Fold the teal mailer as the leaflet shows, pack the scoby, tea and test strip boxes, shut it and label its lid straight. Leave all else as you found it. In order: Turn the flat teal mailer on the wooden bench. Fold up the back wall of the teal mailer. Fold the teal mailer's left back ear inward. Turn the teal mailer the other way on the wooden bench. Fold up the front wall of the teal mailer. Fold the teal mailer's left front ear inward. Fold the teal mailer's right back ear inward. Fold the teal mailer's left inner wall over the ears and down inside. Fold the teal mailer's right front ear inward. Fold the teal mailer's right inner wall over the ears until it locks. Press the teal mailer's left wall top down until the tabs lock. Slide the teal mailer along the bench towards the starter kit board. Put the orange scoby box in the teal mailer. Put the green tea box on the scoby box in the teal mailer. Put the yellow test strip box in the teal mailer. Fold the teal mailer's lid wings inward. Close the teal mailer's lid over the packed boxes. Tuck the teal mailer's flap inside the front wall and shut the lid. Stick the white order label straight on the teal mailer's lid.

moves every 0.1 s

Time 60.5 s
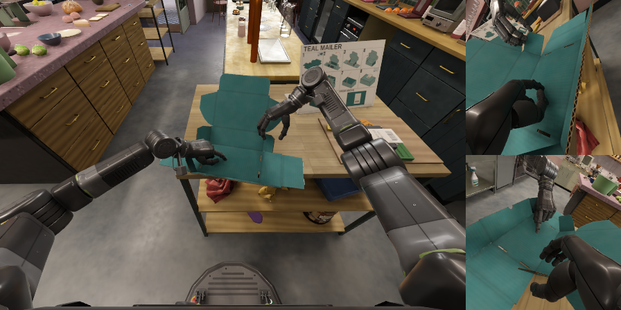C550 R537614369495597476400495501046t515516624i521577626m504578625r488576621l472574609e578578310 L477637353510599512413515452000t532422595i529390622m506460564r491462559l478462555e395593284 E500549

R500505499500501499500t500504500i500495500m500495500r500495500l500495500 Li499516503
R499505499500501499500t500504500i500495500m499495500r500495500l500495500
R498504500500502500500t500504500i500495500m499495500r500495500l500495500
R497504500500502500500t500504500i500494500m500495500r500495500l500495500
R497503499500502499500t500505500i500494500m500495500r500495500l500495500
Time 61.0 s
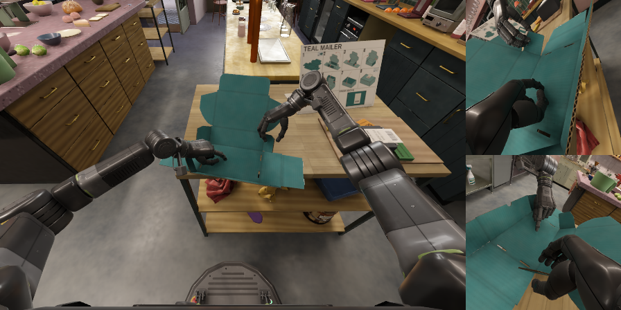C550 R536617369495597476400496504032t515522624i521568626m504570625r488568621l472566609e578580309 L477637353510599512413515452000t532422595i529390621m506460564r491462559l478462555e395593284 E500549

R497503499500503499500t500505500i500494500m500495500r500495500l501495500 Li499516505
R498502499t500505500i500494500m500495500r500495500l501495500
R497501500500503500500t499505500i500494500m500495500r500495500l500495500 Li498517505
R497500500500503499500t499505500i500494500m500495500r500495500l500495500
R497500499500503499500t500505500i500494500m500494500r500495500l500495500e505502498
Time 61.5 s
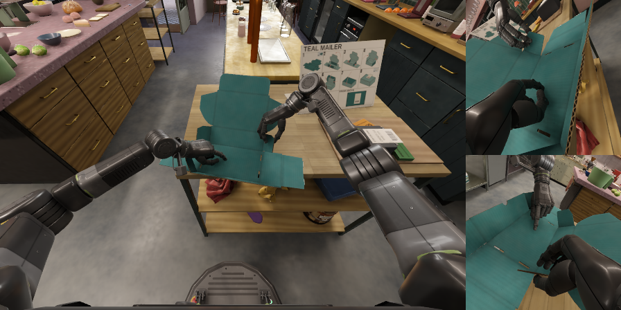C550 R535618369495597476400497508016t515530625i521559626m504562626r488560622l472558609e578582308 L477637353510599512413515452000t532422595i529390621m506460564r491462559l478462555e395593284 E500549

R497500499500503499500t500506500i500494500m500494500r500495500l500495500e506501498 Le500497503
R497500500500503499500t500506500i500494500m500494500r500495500 Li499516504
R497499500500503499500t500506500m500494500r500495500
R497499500500503499500t500505499i500496499m500498500r500499499l500499500
R497500499500503500500t502519492i499489495m500496497r500496498l500497500
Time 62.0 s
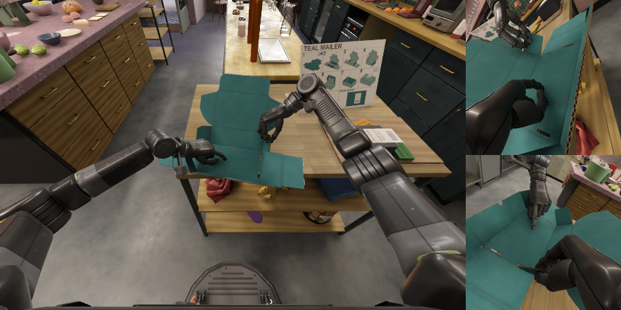C550 R533618369496597477401499513002t515535625i521551626m504554626r488556622l472553609e580582308 L477636353510599512413515452000t532422595i529390621m506460564r491462559l478462555e394592284 E500549

R497500499500503500500t504532484i498483491m501492495r501494498
R497499499500503500500t505537479i498480489m501490494r501494497
R498499500500503499500t505535481r501494497
Ri497478489m501489495l501499500 L496503497
L496495497
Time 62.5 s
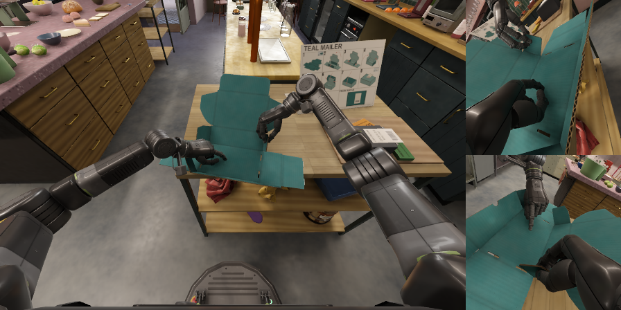C550 R532618369495597477402500518000t516539623i521551625m504553625r488555621l472550609e580583307 L477636353510599512413515452000t532422595i529390621m506460564r491462559l478462555e394592284 E500549

Ri498477488 L497485498
L497476498
L490465499499500503500i500503501
L480458498499500504500i500491498
L470455499499500504500i501489497
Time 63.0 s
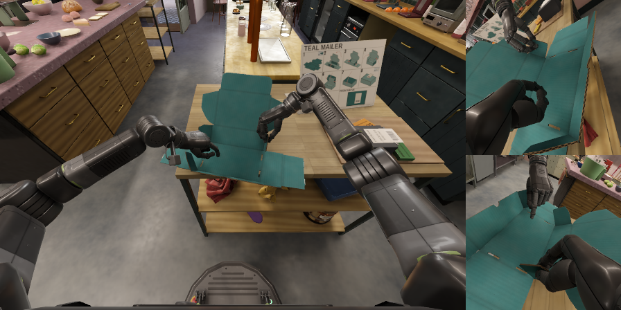C550 R532618369495597477402500518000t516539623i521550625m506552625r488553621l473549609e580583306 L472624352505599510413509452000t532422595i528402625m506460564r491462559l478462555e391585285 E500549

L467457498498500504500i501489497
L462462498498500504500i501493498
Ri498477488r500497499 L458468498
L452481497500499500500
L449493497500499498500
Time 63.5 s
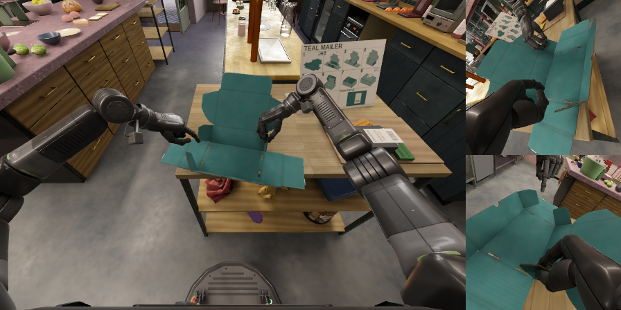C550 R532618369495597477402500518000t516539623i521550625m506552625r488553621l473549609e580583306 L453607352501600508413505451000t532422595i529391622m506460564r491462559l478462555e382575280 E500549

L447504496501499497500
L448510496501499496500
L452517495501499496500e483494470
L458521494501500497500
L466522494501500498500
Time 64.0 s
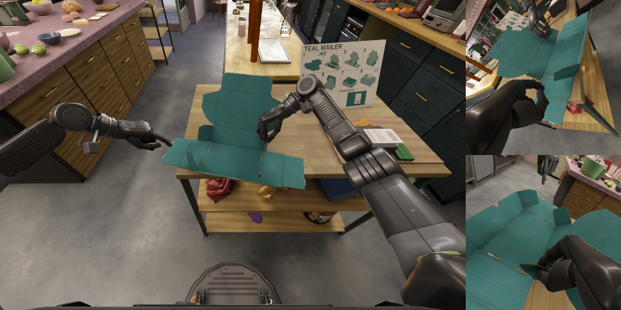C550 R532618369496597477402500518000t516539623i521551625m506552625r487553621l473549609e581583307 L428614350507599510414511450000t532422595i529391622m506460564r491462559l478462555e373573265 E500549

L474519495501500499500
L485511497
L495504498
hold
hold
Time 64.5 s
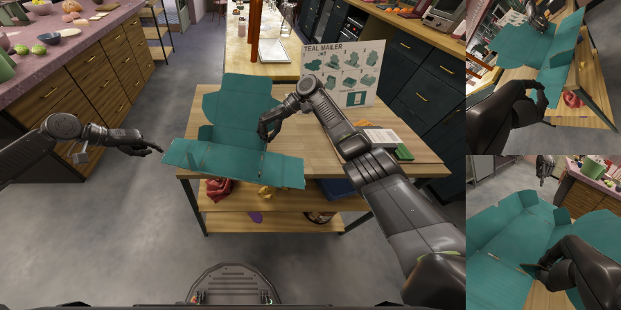C550 R532618369495597477402500518000t516539623i521551625m506552625r487553621l473549609e581583307 L421619349508599511414512450000t532422595i529391622m506460564r491462559l478462555e371573261 E500549

L501499499
hold
L501498498
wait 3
Lt500500501
Rt503534482i497476487m499491494 Lt500511512i499500500m500501508
